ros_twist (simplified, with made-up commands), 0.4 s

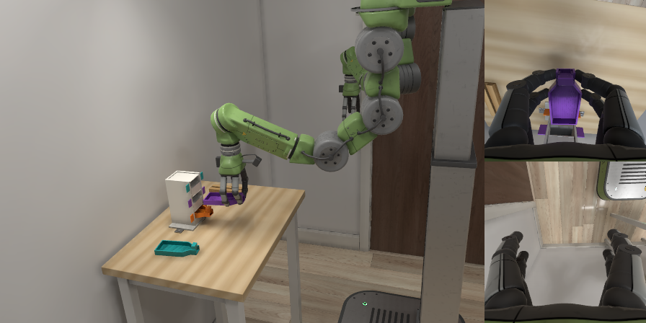R 271 -546 926, 0 0 -100, 0 100 0, 126, tips 18 -74 147, 18 74 147, -18 74 147, -18 -74 147. L 483 275 899, -1 0 -100, -9 100 0, 21, tips 18 18 144, 18 -18 144, -18 -32 146, -18 32 146. Camera -48 1380 1502, 38 -85 -37, -92 -38 -9

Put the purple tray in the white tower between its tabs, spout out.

right_twist: {linear: {x: 0.000, y: 0.001, z: 0.000}, angular: {x: 0.00, y: 0.00, z: 0.00}}
right_gripper: {position: 0.126}
right_thumb: {thumb_x: 0.000, thumb_y: 0.000, thumb_z: 0.000}
right_index: {index_x: 0.000, index_y: 0.000, index_z: 0.000}
right_middle: {middle_x: 0.000, middle_y: 0.000, middle_z: 0.000}
right_ring: {ring_x: 0.000, ring_y: 0.000, ring_z: 0.000}
left_twist: {linear: {x: 0.037, y: 0.014, z: -0.002}, angular: {x: 0.00, y: -0.01, z: -0.17}}
left_gripper: {position: 0.006}
left_thumb: {thumb_x: 0.000, thumb_y: 0.000, thumb_z: 0.000}
left_index: {index_x: 0.000, index_y: 0.000, index_z: 0.000}
left_middle: {middle_x: 0.000, middle_y: 0.000, middle_z: 0.000}
left_ring: {ring_x: 0.000, ring_y: 0.000, ring_z: 0.000}
